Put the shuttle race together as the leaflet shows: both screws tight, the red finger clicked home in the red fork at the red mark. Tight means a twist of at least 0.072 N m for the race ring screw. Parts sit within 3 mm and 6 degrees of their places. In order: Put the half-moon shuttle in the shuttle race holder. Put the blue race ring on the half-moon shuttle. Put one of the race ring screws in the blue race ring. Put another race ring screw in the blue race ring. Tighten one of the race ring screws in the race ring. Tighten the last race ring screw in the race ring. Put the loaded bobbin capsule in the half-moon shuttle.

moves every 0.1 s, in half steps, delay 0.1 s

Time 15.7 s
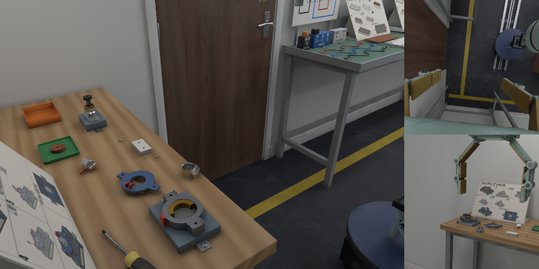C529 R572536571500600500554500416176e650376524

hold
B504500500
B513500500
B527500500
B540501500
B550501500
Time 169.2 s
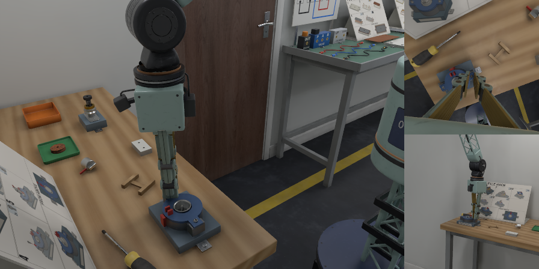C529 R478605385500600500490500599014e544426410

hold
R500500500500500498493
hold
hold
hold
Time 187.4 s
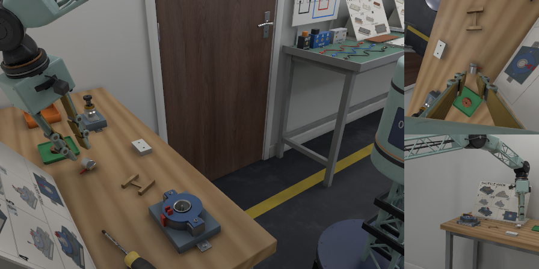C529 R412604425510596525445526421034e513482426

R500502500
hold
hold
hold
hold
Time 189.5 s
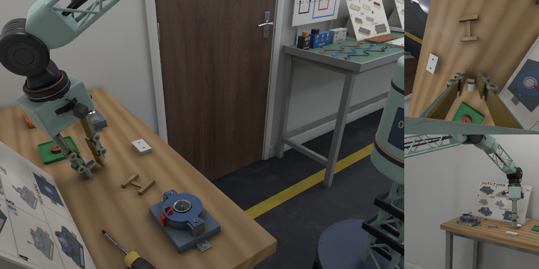C529 R423614421510596525440526425034e515476423

hold
R500500500500500500480
hold
hold
hold
hold
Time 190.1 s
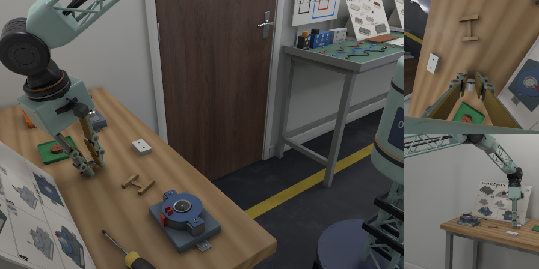C529 R423614421510596525440526425022e515476423

hold
hold
R500500500500500500490
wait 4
R500492500
R500484500
R500468498
R500458500
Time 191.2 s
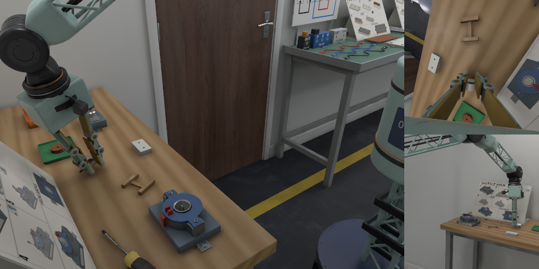C529 R423612421510596525440526425022e515475423

R502446500498500496500
R508444500496502492500
R524452501487506485500
R544466500479512473500
R566482503466520461500
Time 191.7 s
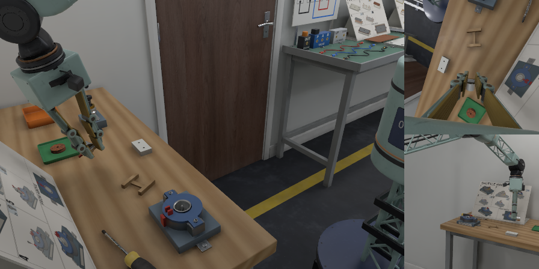C529 R426599421516597520440525425022e517468425

R582492501454524452500
R594498502444528450500
R596498500438534451500
R596498500436538455500
R594498500434540461500
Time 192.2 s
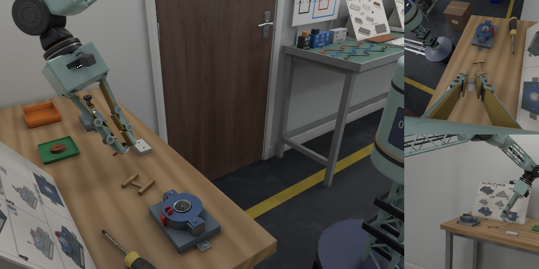C529 R448597421548584476431519430022e513473445

R596498502435544469500
R592496502437550475500
R586496502441552482500
R582496505447550486500
R576502505456546490500
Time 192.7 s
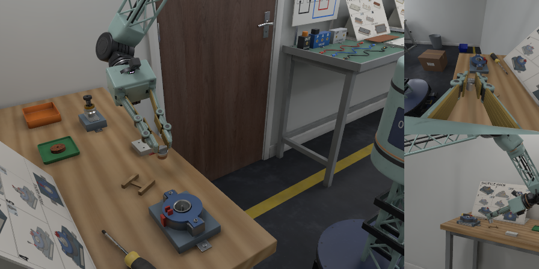C529 R471597420541546421410504456022e514470474

R570510503462544494500
R554522504472534495500
R536534505482524497500
R518542501490510498500
R508544500
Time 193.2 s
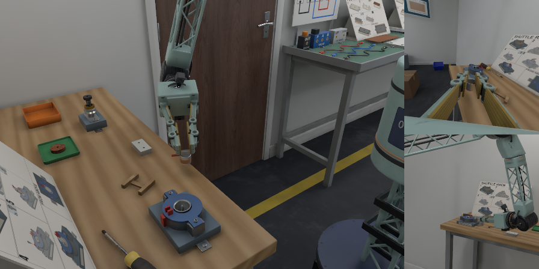C529 R485602421513522403401500487022e516472492

R502536500
R500524500
R502512500
hold
hold
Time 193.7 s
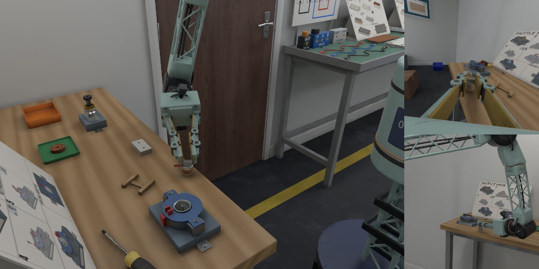C529 R486608421513520403401500486022e514481493

hold
hold
R500502500
R500506500
R500508500
R500510500
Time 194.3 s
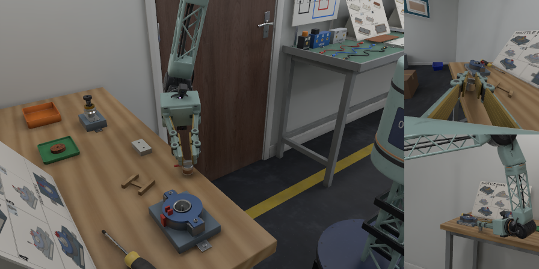C529 R486609421513521403401500486022e514480493

hold
hold
R500500500502500500512
hold
hold
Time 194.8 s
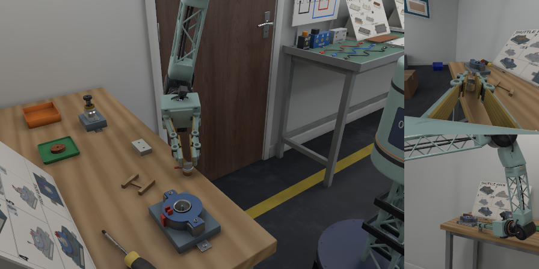C529 R486610421513521403401500486022e514482494

hold
hold
hold
R498496500
R498490500
R500478500
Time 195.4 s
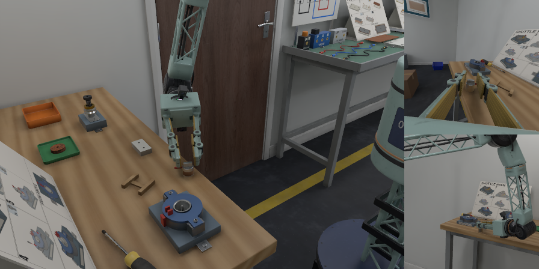C529 R486609421513521403401500486034e514481493

R502466500
R500460500504496502500
R498460498508490504490
R498468496518478509500
R498480496527468513500
